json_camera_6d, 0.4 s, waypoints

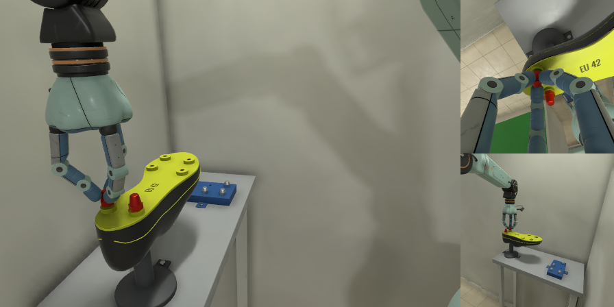R -166 48 400, 2 94 35, 95 -13 29, 7, tips 0 -11 146, 10 5 146, -11 6 146. Base. Camera 368, -3 -94 -34
{"arm": {"position": [-0.166, 0.048, 0.400], "rotation": [-0.314, -0.325, 0.892, 0.949, -0.129, 0.287], "gripper": 0.007, "thumb": [0.000, -0.011, 0.146], "index": [0.010, 0.005, 0.146], "middle": [-0.011, 0.006, 0.146]}, "base": [0.000, 0.000, 0.000]}

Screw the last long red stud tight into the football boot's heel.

{"arm": {"position": [-0.165, 0.049, 0.400], "rotation": [-0.441, -0.300, 0.846, 0.897, -0.173, 0.406], "gripper": 0.014, "thumb": [0.000, -0.015, 0.146], "index": [0.014, 0.007, 0.146], "middle": [-0.014, 0.009, 0.146]}, "base": [0.000, 0.000, 0.000]}
